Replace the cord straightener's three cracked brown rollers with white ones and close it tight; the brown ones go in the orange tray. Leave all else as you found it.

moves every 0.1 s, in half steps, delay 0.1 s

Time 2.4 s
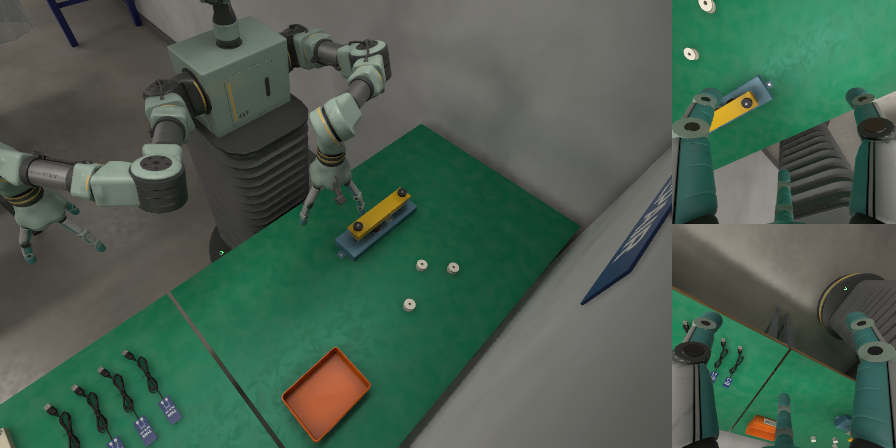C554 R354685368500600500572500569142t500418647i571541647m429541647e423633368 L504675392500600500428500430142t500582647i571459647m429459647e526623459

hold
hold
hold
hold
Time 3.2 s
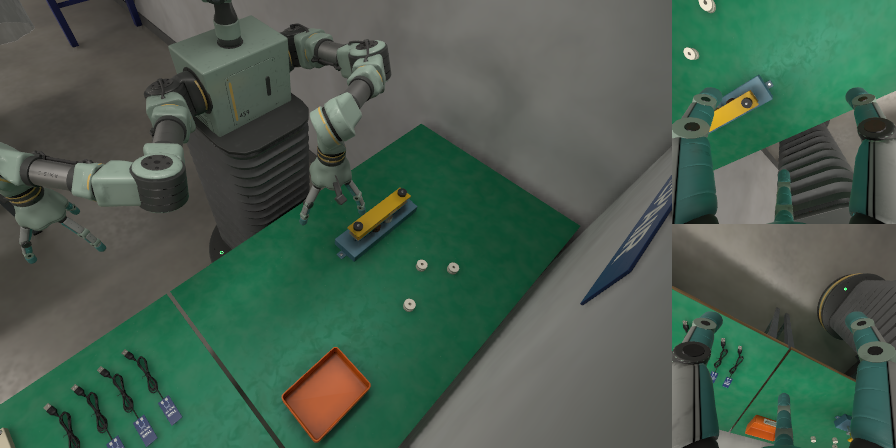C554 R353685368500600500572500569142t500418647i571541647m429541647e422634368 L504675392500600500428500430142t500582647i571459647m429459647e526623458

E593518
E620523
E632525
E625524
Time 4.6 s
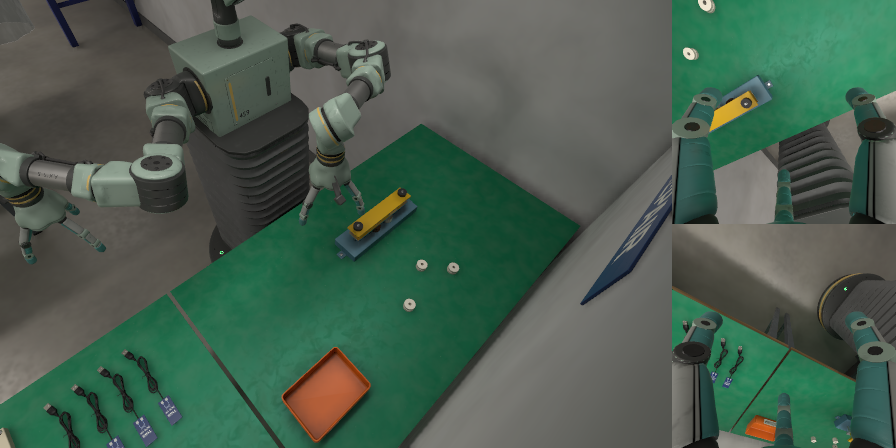C554 R353686368500600500572500569142t500418647i571541647m429541647e422634368 L503675391500600500428500430142t500582647i571459647m429459647e526623459

Ri490494500m510494500 L580536571500556500500t500488500i490506500m510506500
Rt500510499i491495499m509495499 L597544588500568500500t500490500i491506500m509506500
Rt500507499i491495499m509495499 L606548596500576500500t500493500i491506500m509506500
Rt500506500i490495500m510495500 L607550600500578500500t500495500i490506500m510506500
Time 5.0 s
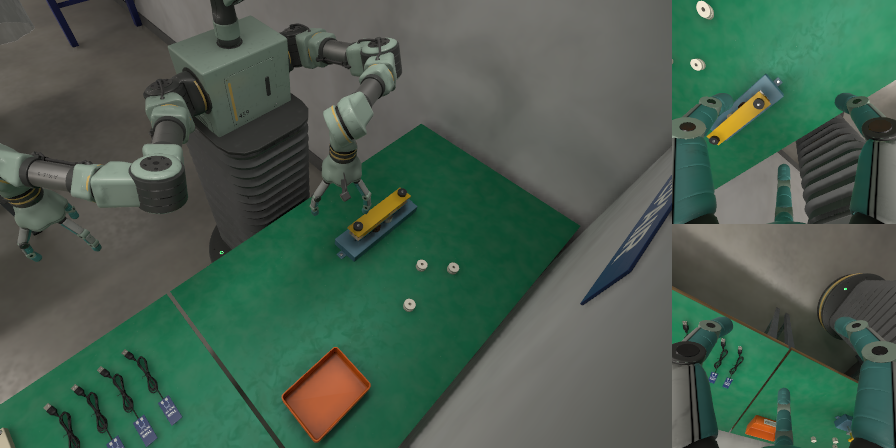C554 R353686368500600500572500569120t500432646i559534647m441534647e422634368 L514680400500600500412500452121t500568647i559466647m441466647e539625469

Rt500505500i489494500m511494500 L607550600500580500500t500495500i490505500m510505500
Rt500506500i489494500m511494500 L607552600500580500500t500494500i490505500m510505500
Rt500507500i490494500m510494500 L609550599500580500500t500493500i490505500m510505500
Rt500508500i490494500m510494500 L610552601501580502500t500492500i490506500m510506500
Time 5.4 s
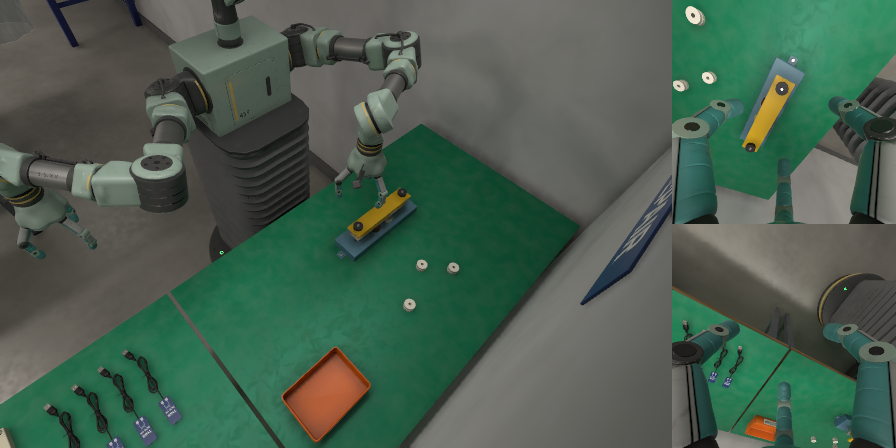C554 R353686368500600500572500569096t500439646i546527646m454527646e422634368 L530688415500600500400500490098t500561647i547473647m453473647e552628485

Rt500509500i490494500m510494500 L610552600501580502500t500491500i490506500m510506500
Rt500509500i490494500m510494500 L610552600500580500500t500491500i490506500m510506500e553532605
Rt500509500i490494500m510494500 L610552601500580500500t500491500i489506500m511506500
Rt500511500i490494500m510494500 L608550597500578500500t500491500i489506500m511506500
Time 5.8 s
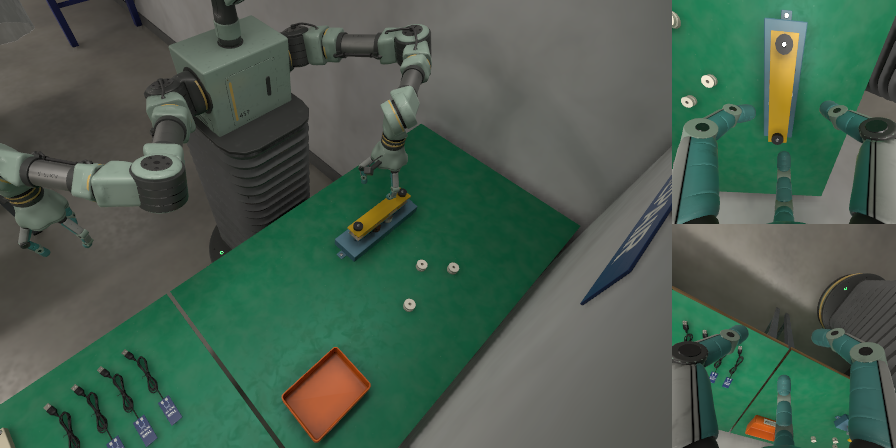C554 R353686368500600500572500569071t500450646i535520647m465520647e422634368 L547696429500600500405500531073t500551647i536479647m464479647e561632500

Rt500512500i496497500m504497500 L597544588500570500500t500488500i495503500m505503500
Rt500512500i496497500m504497500 L579536574500560500500t500488500i495503500m505503500
Rt500512500i497498500m503498500 L553524552502540499500t500487500
Rt500502500i494497499m506497499 L529512531t500498499i494504499m506504499
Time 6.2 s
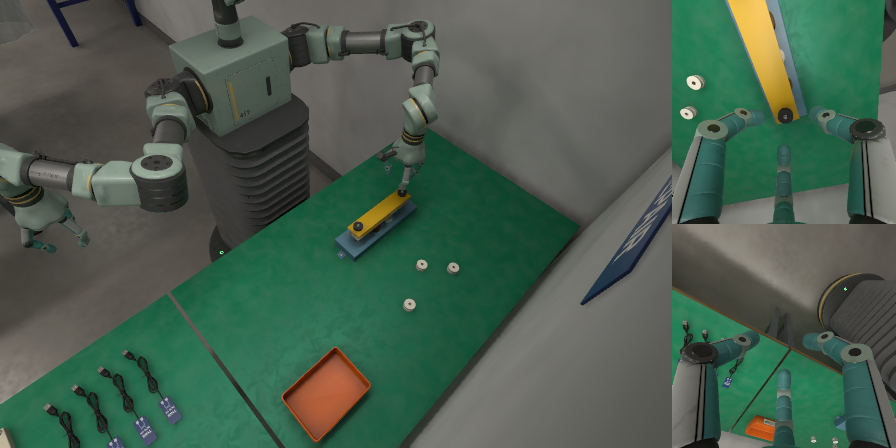C554 R353685368500600500572500569051t500464646i528516647m472516647e422634368 L561702441499600499421500562051t500537647i527484647m472484647e565635513

Rt500502500i499499500m501499500 Lt500494498i490506497m510506497
Rt500503499i496498499m504498499 L504498505499504498500t500497500i501500500m500500499
Rt500510498i491495497m509495497 Li503498500m497498500
Rt500501500i499500500m501500500 Li505497501
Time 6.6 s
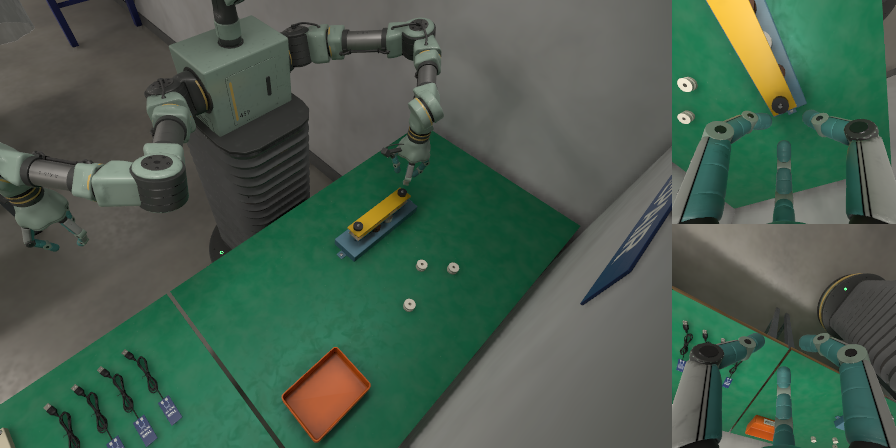C554 R353686368500600500572500569042t500469646i524514646m476514646e422634368 L563704444500600500426500567038t500531646i522487646m478487645e565635514

Rt500500501i503502501m497502501 L500498503500500500500
hold
Ri504502501m496502501
R498496504
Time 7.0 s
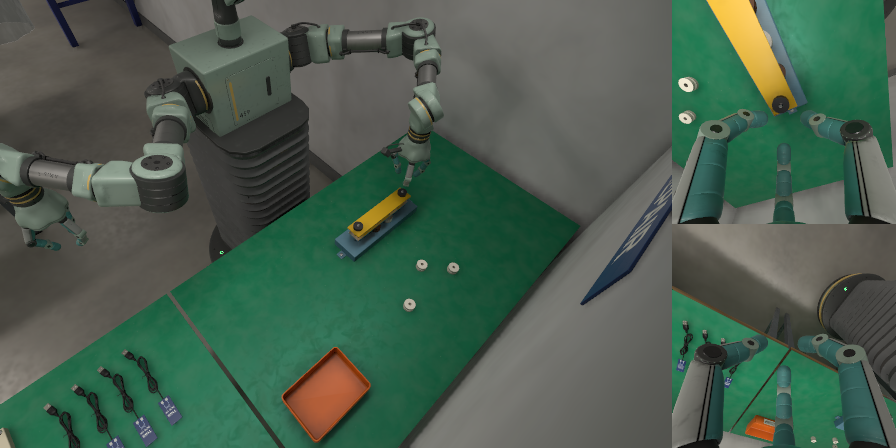C554 R353686368500600500572500569041t500470647i525514646m475514646e422634368 L563704444500600500426500567044t500530647i525485646m474485646e565635514

R498494504
hold
hold
R498496504
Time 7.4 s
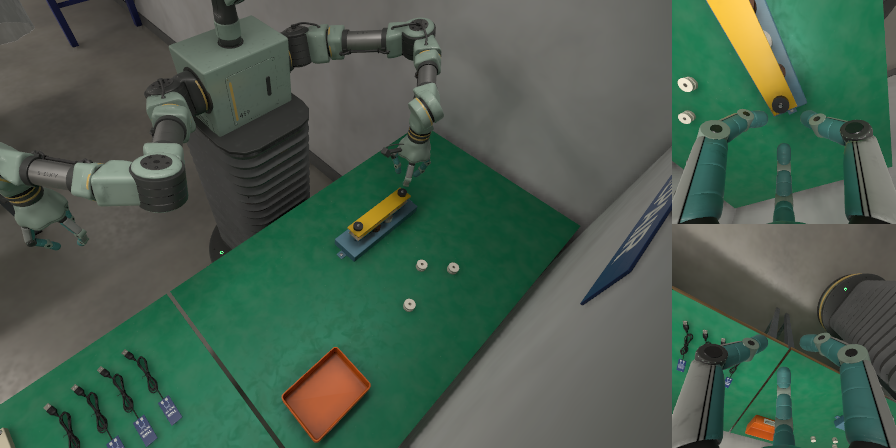C554 R353685368500600500572500569043t500470647i526515647m474515647e422634368 L563704444500600500426500567044t500530647i525485646m474485646e565635514

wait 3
R500496506501502502500
R500494506504504502500
R501490510507508505500
R500486513511510506500
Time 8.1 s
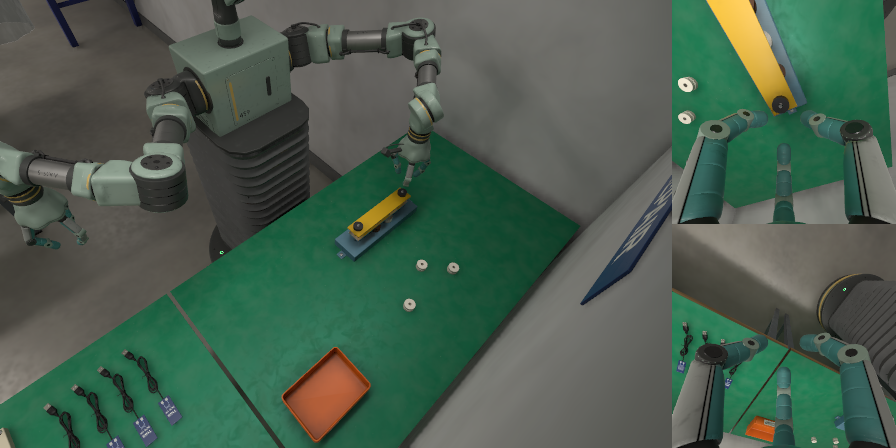C554 R353685369499600502573499568043t500470647i526515647m474515647e422634368 L563704444500600500426500567044t500530647i525485646m474485646e565635514

R502480517515514511500
R504476520519518513500
R505470525523524517500e527540501
R506464529524530522500
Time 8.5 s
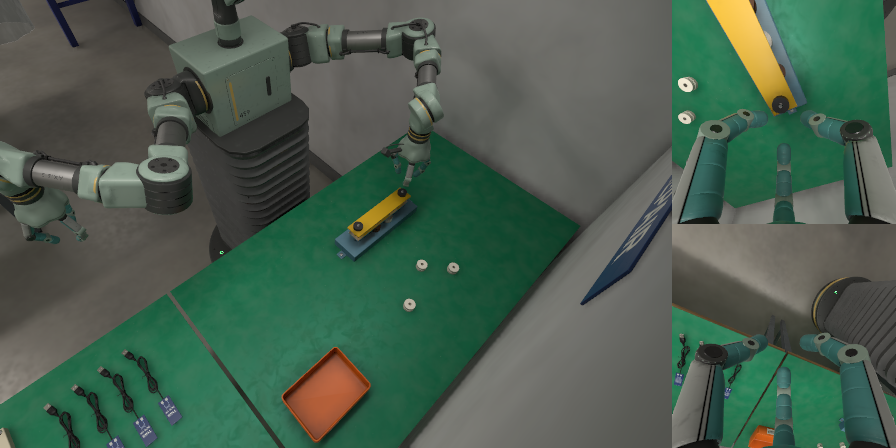C554 R353682371494599510578498562043t500470647i526515647m474515647e425637368 L563704444500600500426500567044t500530647i525485646m474485646e565635514

R508458530526534528500
R512452532530538532500
R517446533531542539500
R524440534532546546500
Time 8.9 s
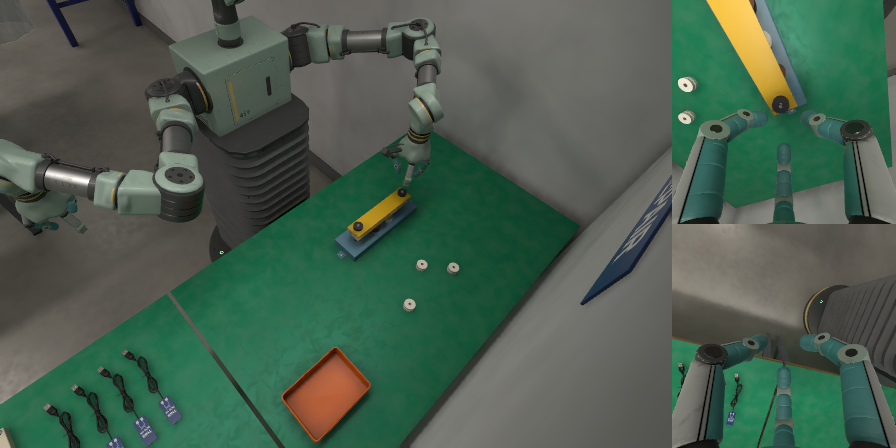C554 R355676376483595527588503547043t500470647i526515647m474515647e429643369 L563704444500600500426500567044t500530647i525485646m474485646e565635514

R531434534531552555500e540576510
R540428534529556562500
R549424532527558572500
R560420530525560581500
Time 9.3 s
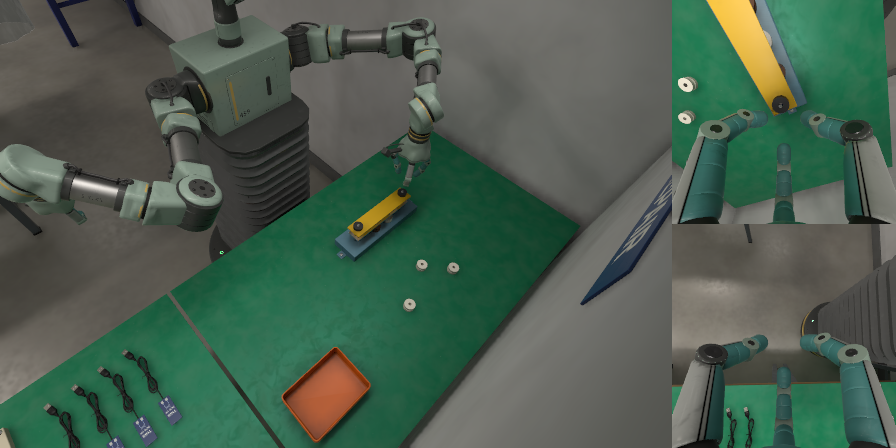C554 R359665381466581547594525524043t500470647i526515647m474515647e435654370 L563704444500600500426500567044t500530647i525485646m474485646e565635514

R573418527520562591500
R589418524515562603500
R605422521510558613500
R621428518503554624500
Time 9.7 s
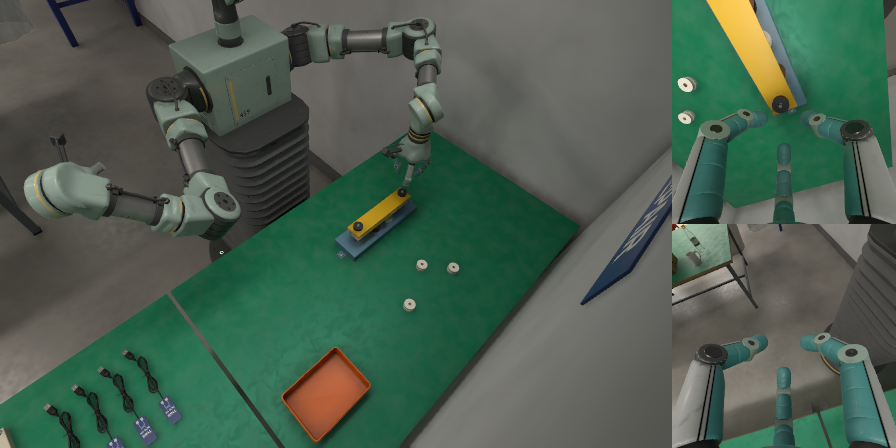C554 R371653385450555567575567501043t500470647i526515647m474515647e441668375 L563704444500600500426500567044t500530647i525485646m474485646e565635514

R638436513496550633500
R655446515489542644500e533610556
R671462514481534653500e532610565
R684480518475524661500e529612573
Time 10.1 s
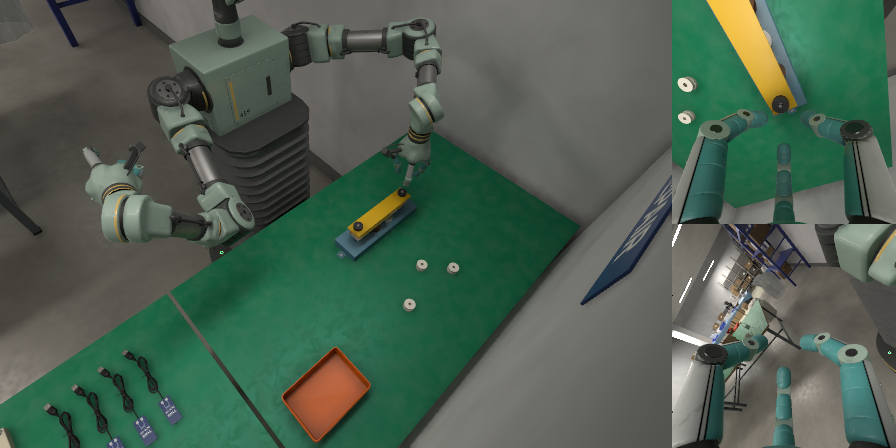C554 R392643387441518579513598487043t500470647i526515647m474515647e445685382 L563704444500600500426500567044t500530647i525485646m474485646e565635514

R697500523470512668500e522614581
R709520531466498672500e517612588
R724536542464484676500e514608596
R748546558465470677500e515596598
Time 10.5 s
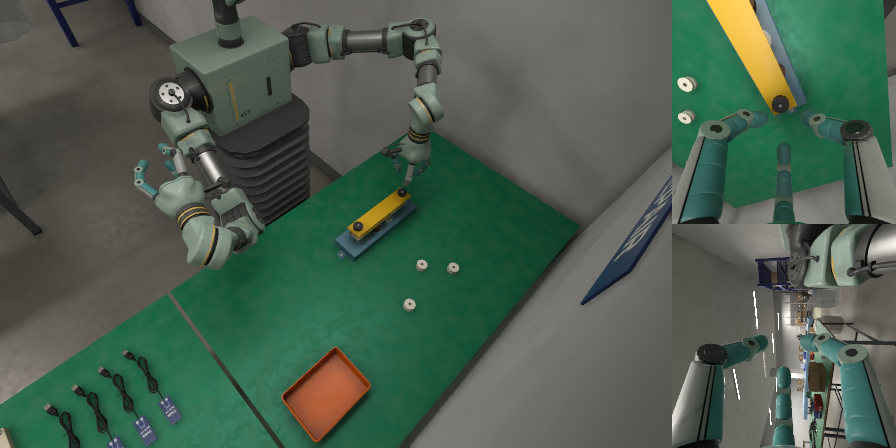C554 R422643391445480581434570472043t500470647i526515647m474515647e448702394 L563704444500600500426500567044t500530647i525485646m474485646e565635514

R774546576472464669500e520576594
R795540595480466652500e529546580
R805536615485476629500e538518560
R802542639483486609500e543496544
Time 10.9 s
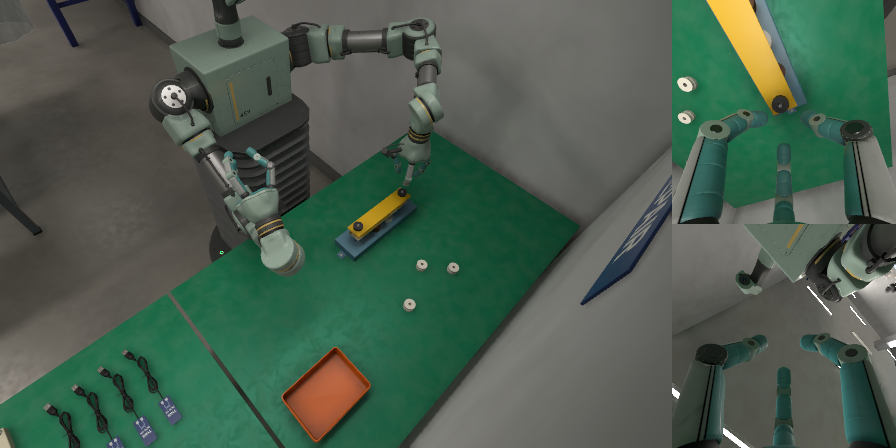C554 R464648402460449576412499453043t500470647i526515647m474515647e452712408 L564704444500600500426500567044t500530647i525485646m474485646e565635514

R787558659473496597500e542482530
R757576670458502592500e537472513
R714586657437510586500e524460482
R666584626419518583500e504446444
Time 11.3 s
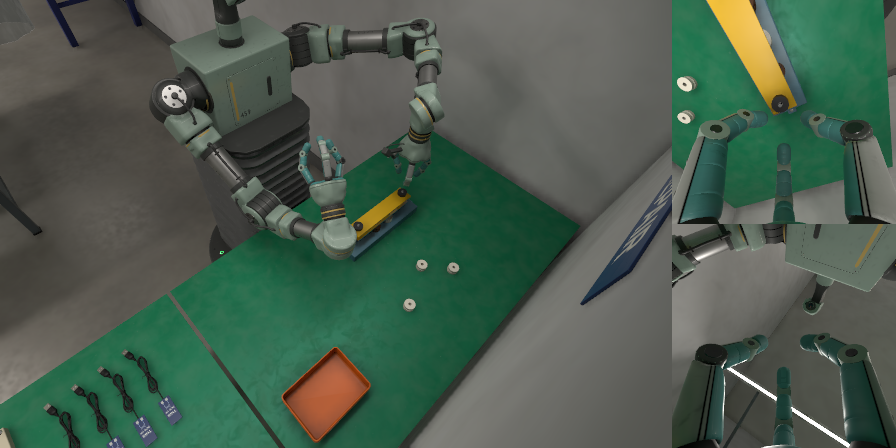C554 R505658425483448584426450454043t500470647i526515647m474515647e458709412 L564704444500600500426500567044t500530647i525485646m474485646e565635514

R622574577405528579500e484432408
R587564531401538575500e466418384
R566556494404546569500e454408376
R552552474413548567500e449402383
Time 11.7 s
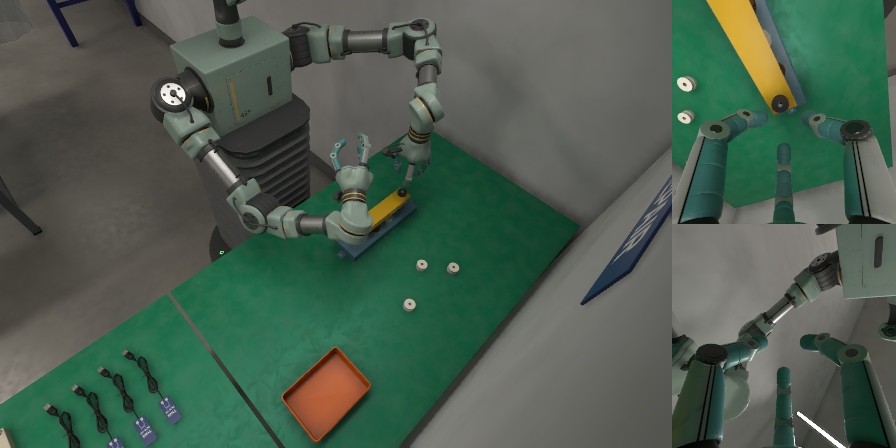C554 R523670435509492599451413497043t500470647i526515647m474515647e455700399 L564704444500600500426500567044t500530647i525485646m474485646e565635514

R541552470420546566500e458396399
R531554481430540568500e478394422
R524558498435536574500e497396447
R516562510440532578500e515398469
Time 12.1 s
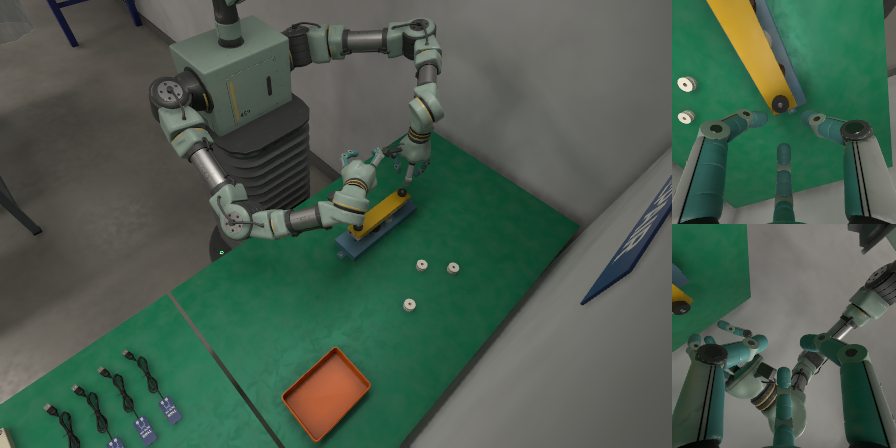C554 R529680432524535590486409539043t500470647i526515647m474515647e450685385 L564704444500600500426500567044t500530647i525485646m474485646e565635514

R510564512440532578500e529400485
R504564507442534574500e536404496
R500562497441538569500e537406503
R497556484443540562500e532410507
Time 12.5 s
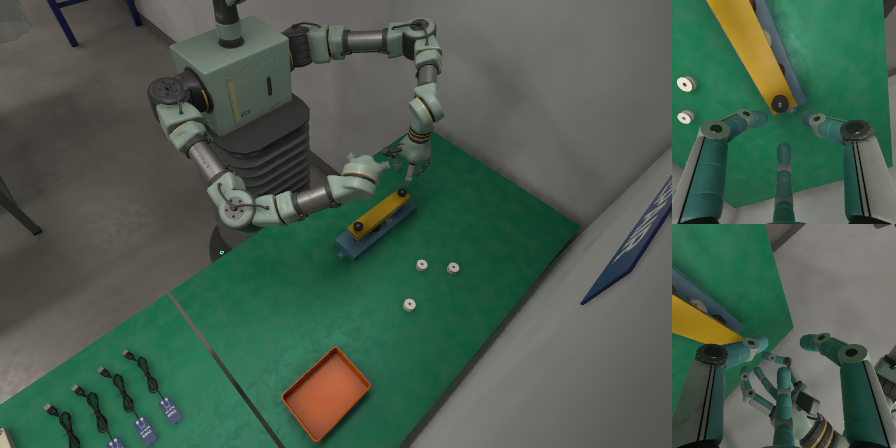C554 R531691433517568571528427563043t500470647i526515647m474515647e453671383 L564704444500600500426500567044t500530647i525485646m474485646e565635514

R494550471443544557500e529412509
R492544460444546548500e525418510
R491536453446546541500e520422511
R490530448448546534500e519432513
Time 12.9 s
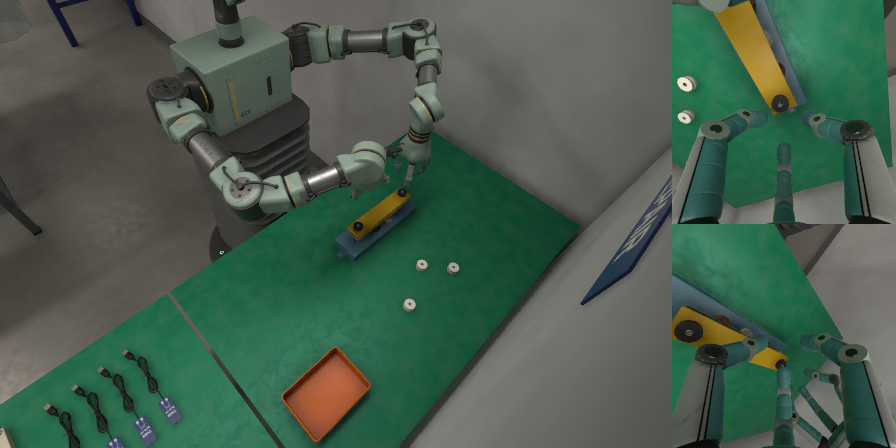C554 R530699428509588546559458569043t500470647i526515647m474515647e457659384 L564704444500600500426500567044t500530647i525485646m474485646e565635514

R488522447453544528500e516434513
R489516444456542522500
R489510444459538517500
R488506447462534514500
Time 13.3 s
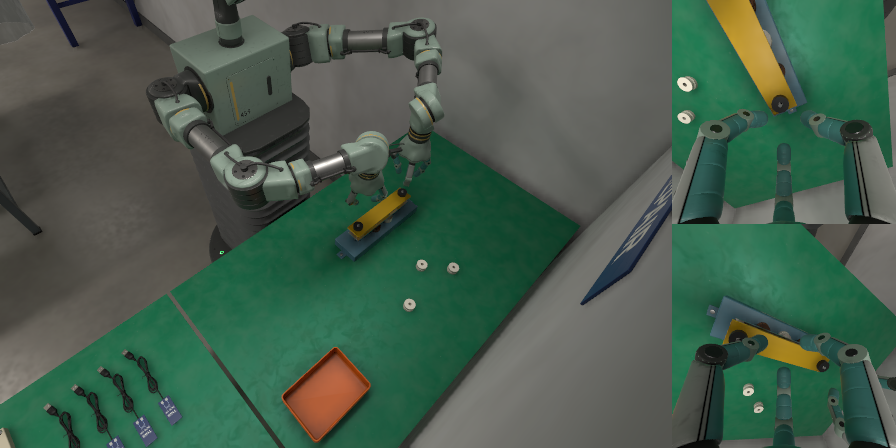C554 R529703419504597523577483561043t500470647i526515647m474515647e459650386 L564704444500600500426500567044t500530647i525485646m474485646e565635514

R490502451467530510500e510460512
R490500458470526508500e508462512
R491498465475522505500
R492496472480518504500
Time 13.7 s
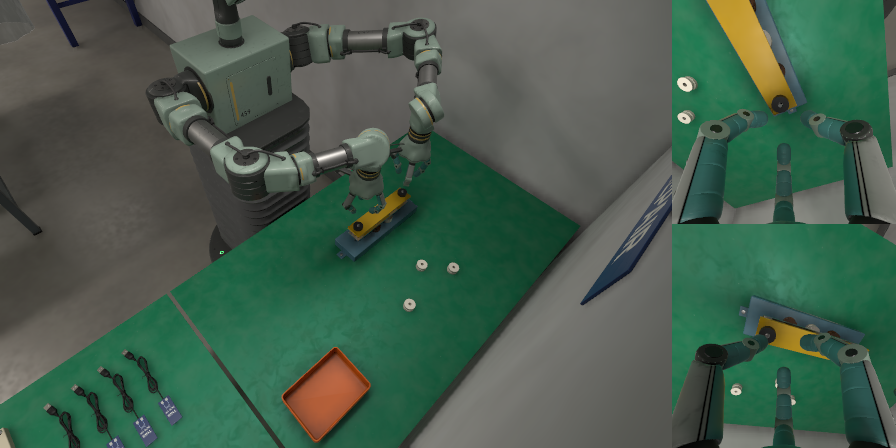C554 R528704412501600506586496551043t500470647i526515647m474515647e460644387 L564704444500600500426500567044t500530647i525485646m474485646e565635514

R493496480486514502500
R495496485
hold
hold
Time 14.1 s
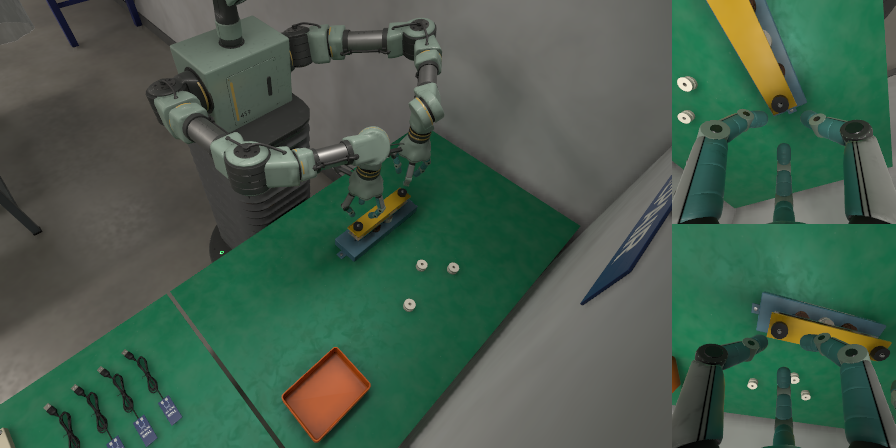C554 R527704409500600500589500546043t500470647i526515647m474515647e460642387 L564704444500600500426500567044t500530647i525485646m474485646e565635514

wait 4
R494498500
hold
R493498498
hold
hold
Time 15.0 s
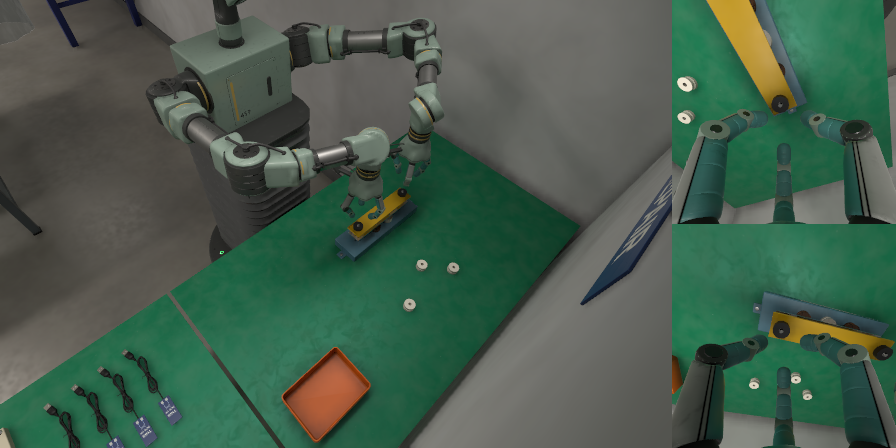C554 R527704408500600500589500546043t500470647i526515647m474515647e459642387 L564704444500600500426500567044t500530647i525485646m474485646e565635514

R496496501
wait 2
R494522500500514500500 L493522495500502500500
R493548498500528500500 L492548491500506500500
R493572498500536500500 L491570489
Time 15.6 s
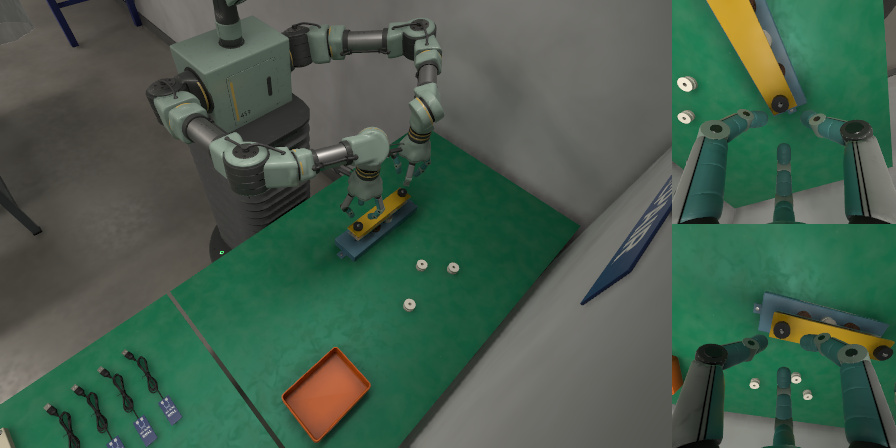C554 R527704408500600500590500544043t500470647i526515647m474515647e459644387 L563705444500600500426500567044t500530647i525485646m474485646e565637513

R495580497500536500500 L494578490500506500500
R496574498500526500500 L495570494499504498500
R496560498t500504500i496498500m504498500 L495560497t500495500i497502501m502502501
R494540500t500508500i493496500m507496500 L494540500t500494500i491505501m509505501
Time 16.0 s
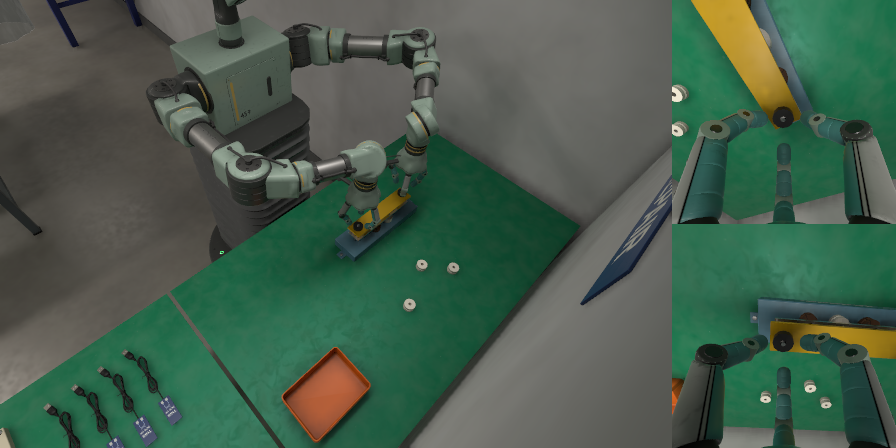C554 R526716408500600500596500528043t500470647i526515647m474515647e459652386 L563716442500600500428500569044t500530647i525485646m474485646e566643511

R496524501t500505498i494497498m506497498 Lt500494500i494503500
Rt500503500i498499500m502499500 L497510500t500494500i494503500m505503500
Rt500501500i499500500m501500500 Lt500497499i497502498m503502498
R497502500t500507498i492496497m508495497 Lt500493497i491506496m508505496
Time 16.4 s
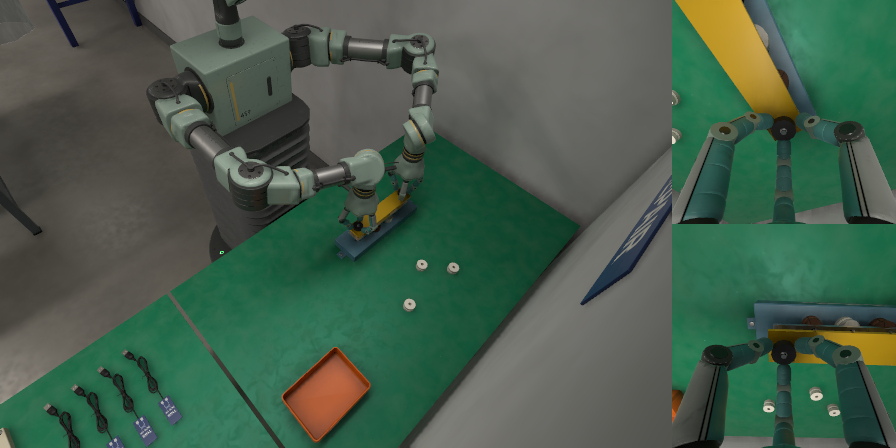C554 R526720408500600500597500526031t500477646i520512646m480512646e459654386 L563720442500600499428500570028t500522647i519489647m481489647e566645511

Rt500513495i484491493m516491493 Lt500489495i485509492m515508492
Rt500515493i481489489m520489489
Rt500510495i486492493m515491492 Lm513507494
Rt500508497i490494495m511493494 Li487507494
hold
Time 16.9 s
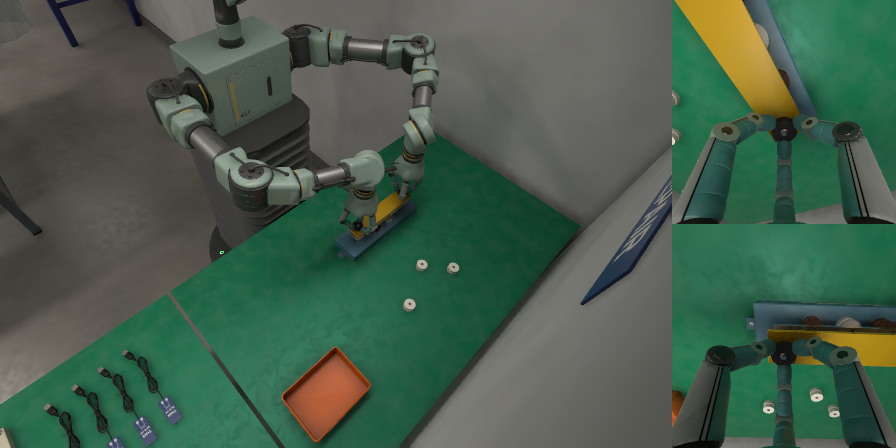C554 R527721408500600500597500526023t500480645i517510645m482510645e459654386 L563721442500600499428501570024t500520646i517491646m483490646e566645511

hold
hold
L496496501
L493494501
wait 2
Lt500490495i486508492m515508492
Lt500489495i484509491m517509491
Lt500487494i482510490m519511490
Li481510489m519511489
R496498501500484500500 L496494501500484500500
R496496501500440500500 L496494501500440500500
R496496501500396500500 L496494501500396500500
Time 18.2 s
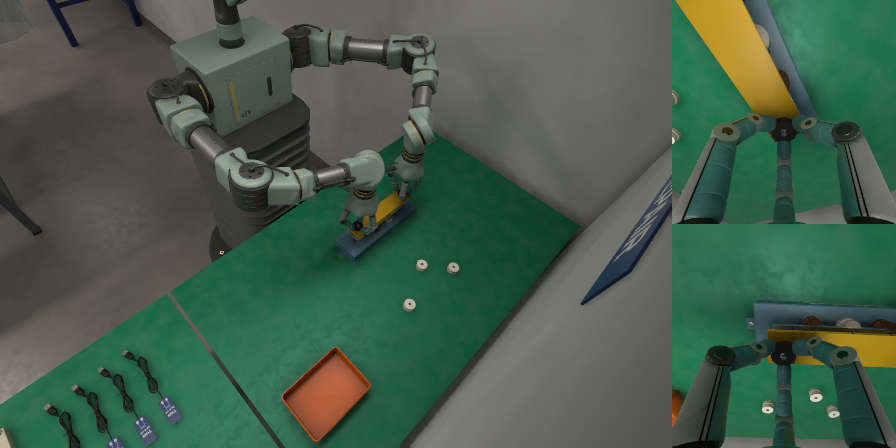C554 R526721408500600500595500532023t500480645i516510645m482510645e459654386 L563721442500600499424501565023t500519645i516491646m483490646e566645511

R496496501500360500500 L496494501500360500500
R496496501500344500500 L496494501500342500500
R497496500500338500500 L496494501498336501500
R496496501500336500500t500510495i489491494m514492493 L496494501498334501500
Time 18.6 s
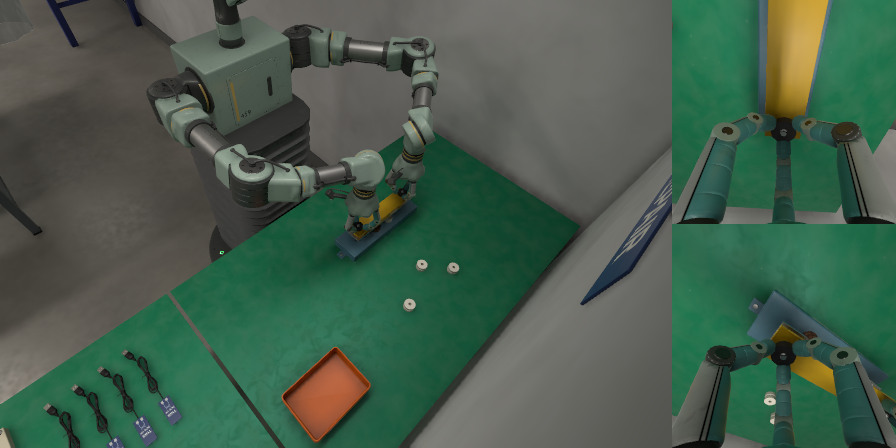C554 R526721408499600500549501587023t500480645i516511645m482510645e460650387 L563721442501600500400501498023t500519645i517491646m483490646e566648511

R497496500500334500500t500512495i488490493m516491492 L494494502498334501500
R497496500500334500500t500513494i486489492m517490491 L494494502498332501500
R497496500500334500500 L494494502500332500500
R496496501500334500500e505486506 L493494501500332500500i479508489m518513489e500536497
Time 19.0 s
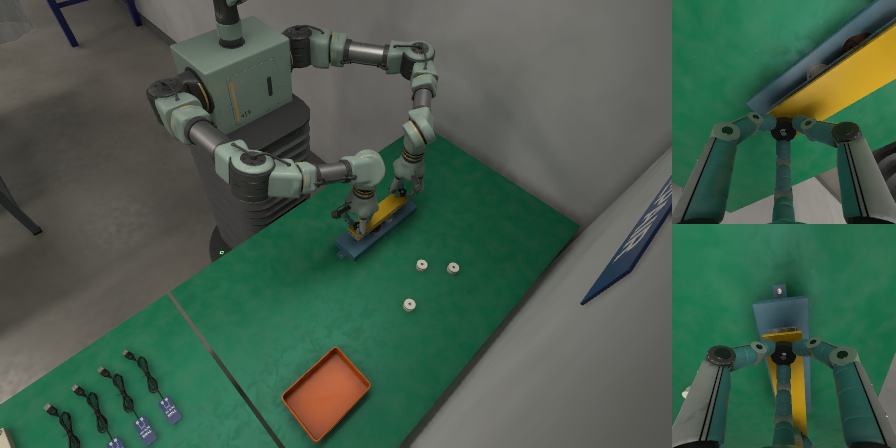C554 R526721408500600499468500595023t500480645i516510645m483510645e460647387 L563721442500600499434500425023t500519646i517492646m484490646e566651512

R496496501500334500500 L493494501500332500500
R496496501500334500500 L493494501498334501500
R497496500501334502500 L493494501498334501500
R497496500501334502500 L493494501498334501500
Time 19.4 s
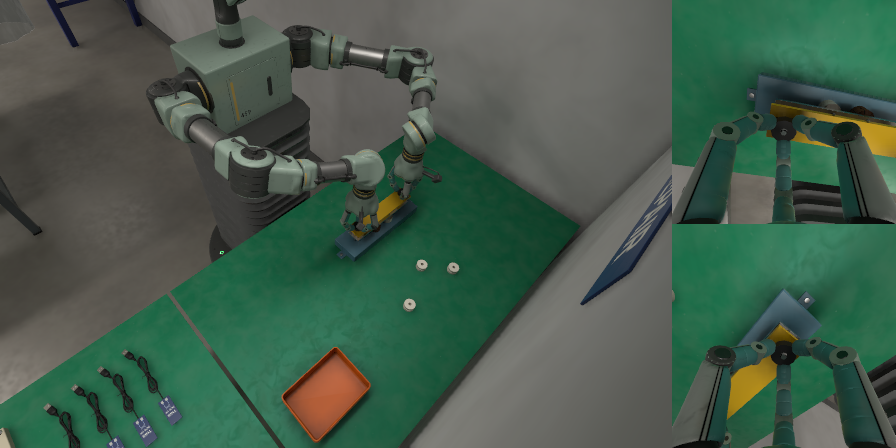C554 R526721408500600499408500540023t500480645i516510645m483510645e461644388 L563720442500600500512500401023t500520646i517491646m484490646e566656513

R496496501501334502500 L493494501498332501500
R496496501500334500500 L494494500498332501500i478507489m516512490
R497496503502334499500 L494494500500332500500
R497496503500334500500 L494494500500334500500
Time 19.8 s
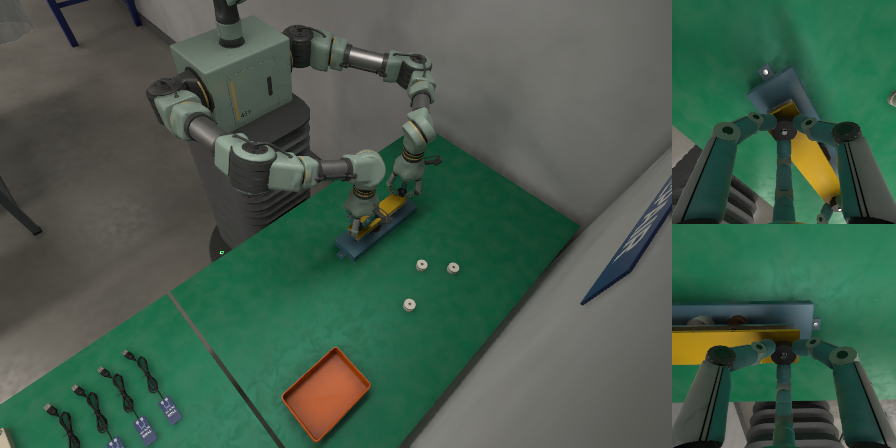C554 R526721408500600499409499459023t500480645i516510645m483510645e461642388 L563720442500600499582499442023t500520646i517492646m483491646e566661513

R497496503501334502500 L494494500500334500500
R497496503500334500500 L494494500498334501500
R496496501501334502500 L494494500498332501500e491546487
R496496501500334500500 L494494500498332501500
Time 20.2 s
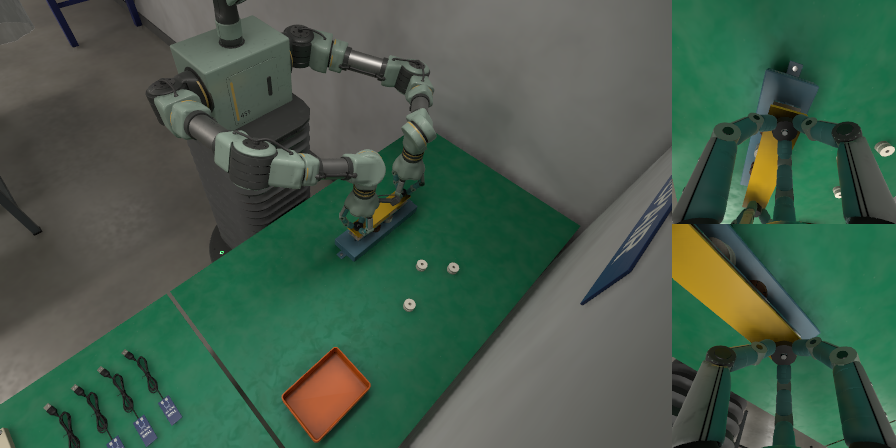C554 R526721408500600500470499405023t500481645i516510645m483510645e461640389 L563720442500600500598500522023t500520646i516491646m483491646e566666513

R496496501500334500500 L494494500498332501500e492536491
R496496501500336500500 L496494498500332500500t500486493i480506489m518511489
R496496501501336502500 L496494498500334500500e495514491
R496496501501352502500 L496494498500352500500
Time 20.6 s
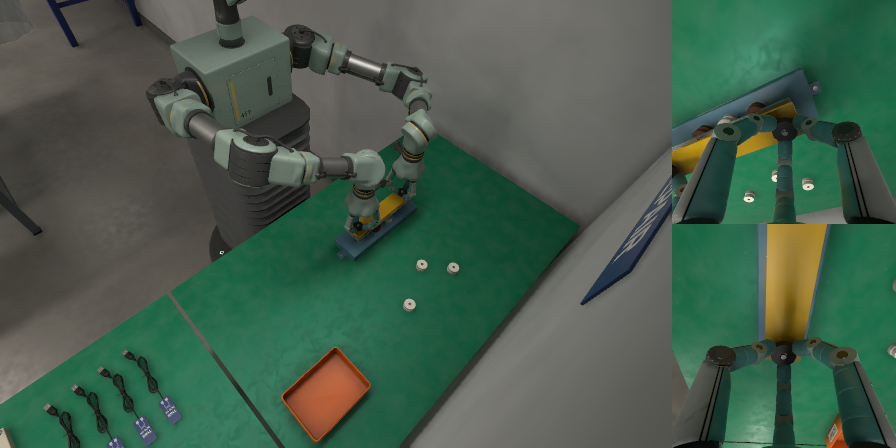C554 R527720408500600500551500414023t500481645i516510645m483510645e461639390 L563720442500600500548500588023t500520646i515491646m482491646e565671512

R496496501501394502500 L497494500500394500500
hold
Rt500509496i490491494m512493494
Rt500510496i490490494m513492494 Li482508490m520511489
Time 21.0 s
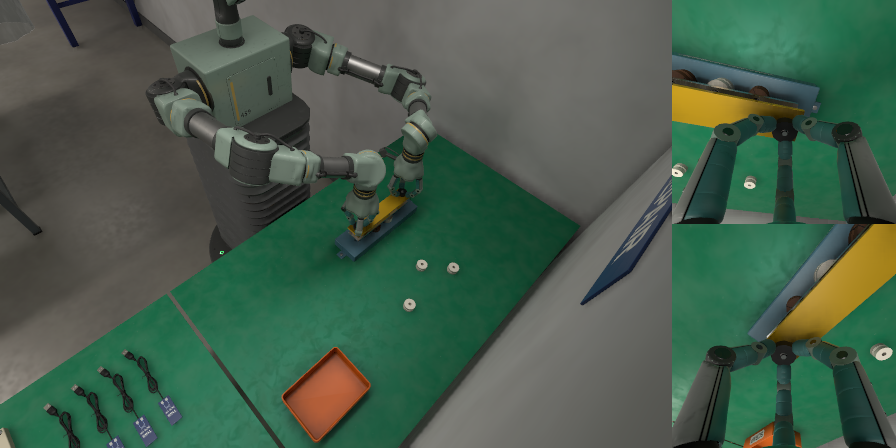C554 R527720408500600500583500444023t500481645i516510645m483510645e462638390 L563720442500600500505500600023t500520646i515490646m482491646e564673511

Rt500511495i488489493m515491493
Rt500513494i486488492m517490491
Ri485489491
R496498501499498498500t500508496i491493495m510494495 L496494501499498498500t500492496i488505494m512507494
